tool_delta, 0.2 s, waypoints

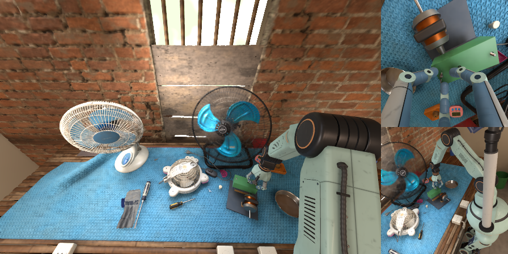R 381 712 397, -1 100 0, -23 0 97, 28, tips 0 -23 146, 17 10 146, -20 11 146. Base. Camera 1569, 0 60 80, 100 0 0

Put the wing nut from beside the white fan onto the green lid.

R502500485500500498504t500500500i505504502m500500500
